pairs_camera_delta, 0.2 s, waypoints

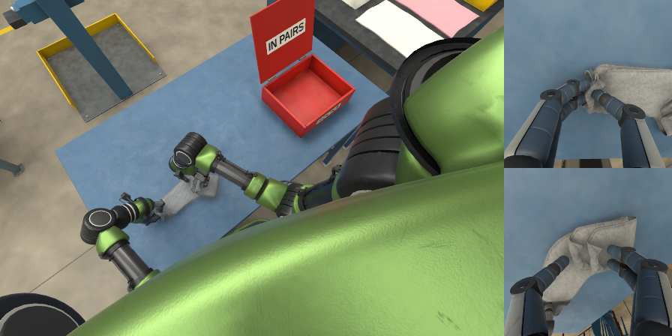R -214 49 855, 13 50 86, 97 11 -21, 55, tips 0 -37 145, 12 36 146, -12 36 146. L -348 166 829, 7 27 96, 68 -71 15, 0, tips 0 10 145, 12 -3 147, -12 -4 146. Base. Camera 852, 0 -35 -94

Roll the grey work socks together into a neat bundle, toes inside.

R: position x=-31 y=-8 z=-5 rotation rx=-5.0 ry=-5.2 rz=+3.0 thumb thumb_x=+0 thumb_y=+0 thumb_z=+0 index index_x=+0 index_y=+1 index_z=+0 middle middle_x=+0 middle_y=-1 middle_z=+1 | L: position x=+0 y=+2 z=+3 rotation rx=-0.3 ry=-0.1 rz=+0.0 thumb thumb_x=+0 thumb_y=-31 thumb_z=-19 index index_x=+0 index_y=+26 index_z=-15 middle middle_x=+0 middle_y=+24 middle_z=-14 | base forward=+0 left=+0 turn_left=+0.0
